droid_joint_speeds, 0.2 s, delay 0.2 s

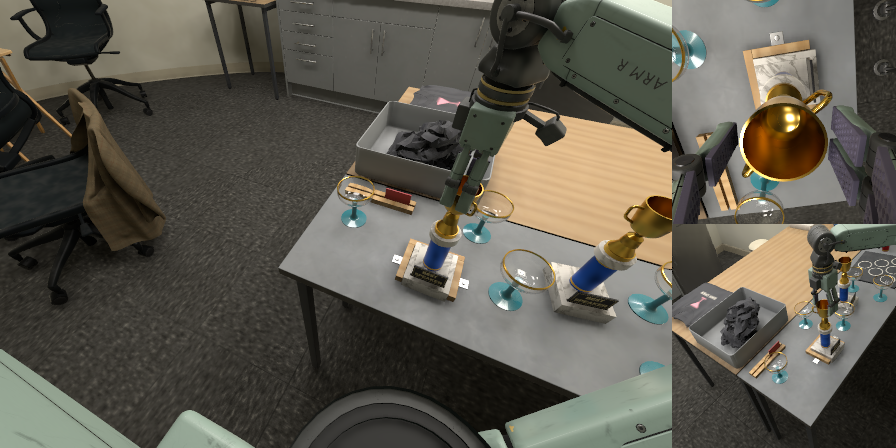R joints 59 116 -73 105 -61 98 151, 662 1 1014, 0 0 -100, -99 17 0, 69. Torso joints 609. Base. Camera 228 34 1338, 61 29 -74, 43 -90 0

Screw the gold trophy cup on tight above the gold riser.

[-0.08, -0.08, 0.19, -0.13, -0.03, 0.25, -0.98, 0.42, -0.001, 0.000, 0.000, 0.00]
